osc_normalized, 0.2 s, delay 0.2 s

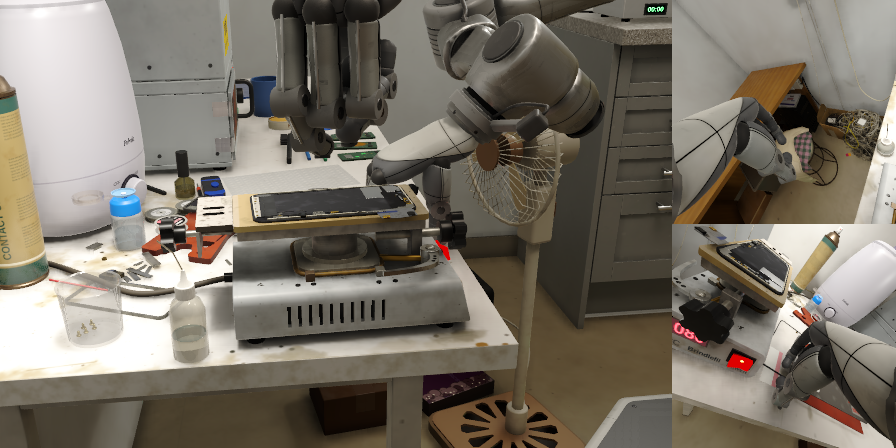R 614 103 9, 7 -1 -100, 99 -13 7, 7, tips 17 35 122, 19 67 124, 7 47 80, -11 44 71. L 713 389 207, 0 0 -100, -58 -82 0, 6, tips 17 -35 122, 19 -66 124, 7 -47 80, -11 -44 71. Camera 756 804 325, -9 -92 -38, -99 10 -2

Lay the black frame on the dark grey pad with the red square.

[0.004, -0.001, -0.006, 0.000, 0.000, 0.000, 0.87, 0.000, 0.000, 0.000, 0.000, 0.000, 0.000, 0.000, 0.000, 0.000, 0.000, 0.000, 0.000, 0.000, 0.000, 0.000, 0.000, 0.000, 0.000, 0.90, 0.000, 0.000, 0.000, 0.000, 0.000, 0.000, 0.000, 0.000, 0.000, 0.000, 0.000, 0.000]
